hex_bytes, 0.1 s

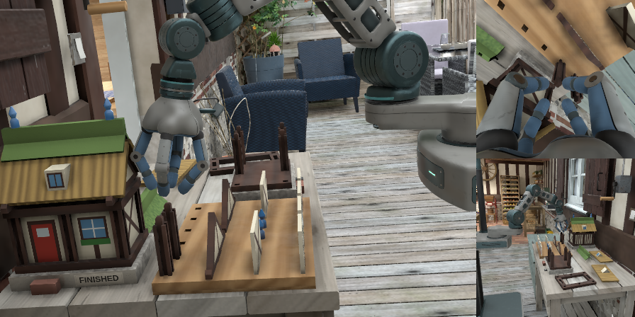R -158 290 975, -21 98 -4, -10 -6 -99, 38, tips 0 -28 158, 29 0 157, 0 29 158, -28 0 158. Base. Camera 460, -2 25 97, 100 10 0

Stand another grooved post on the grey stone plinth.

8057FE80F800800800C38800800800800800800800800800800800800800800800
